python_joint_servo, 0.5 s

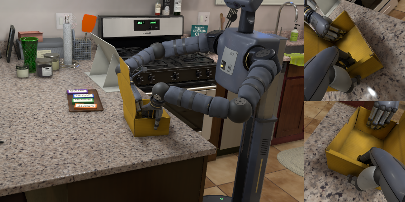R joints 71 33 -84 75 115 -72 -47, 508 -98 24, -34 -3 -94, 5 100 -5, 5, tips 18 36 123, 20 56 124, 4 57 124, -12 57 121, -29 56 109. L joints 62 41 -66 91 97 -71 -52, 515 126 45, 0 2 -100, 5 100 2, 16, tips 16 -33 122, 21 -63 124, 5 -64 124, -13 -64 122, -27 -66 109. Torso joints 757. Base. Camera 1047 1562 735, -31 -88 -35, -95 31 6
right.servo_j([1.248, 0.576, -1.462, 1.302, 2.000, -1.257, -0.827])
right.gripper.move(0.005)
right.move_thumb(0.018, 0.036, 0.123)
right.move_index(0.020, 0.056, 0.124)
right.move_middle(0.004, 0.057, 0.124)
right.move_ring(-0.012, 0.057, 0.121)
right.move_little(-0.029, 0.056, 0.109)
left.servo_j([1.075, 0.719, -1.155, 1.582, 1.690, -1.236, -0.915])
left.gripper.move(0.016)
left.move_thumb(0.016, -0.033, 0.122)
left.move_index(0.021, -0.063, 0.124)
left.move_middle(0.005, -0.064, 0.124)
left.move_ring(-0.013, -0.064, 0.122)
left.move_little(-0.027, -0.066, 0.109)
torso.move(0.757)
base.move(0.000, 0.000, 0.000)

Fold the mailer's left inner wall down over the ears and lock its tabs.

right.servo_j([1.222, 0.566, -1.468, 1.264, 2.015, -1.266, -0.843])
right.gripper.move(0.000)
right.move_thumb(0.017, 0.051, 0.119)
right.move_index(0.020, 0.050, 0.122)
right.move_middle(0.004, 0.056, 0.123)
right.move_ring(-0.012, 0.056, 0.120)
right.move_little(-0.027, 0.056, 0.109)
left.servo_j([1.070, 0.716, -1.149, 1.567, 1.705, -1.236, -0.936])
left.gripper.move(0.000)
left.move_thumb(0.019, -0.061, 0.111)
left.move_index(0.020, -0.042, 0.117)
left.move_middle(0.005, -0.054, 0.122)
left.move_ring(-0.013, -0.057, 0.120)
left.move_little(-0.027, -0.059, 0.109)
torso.move(0.756)
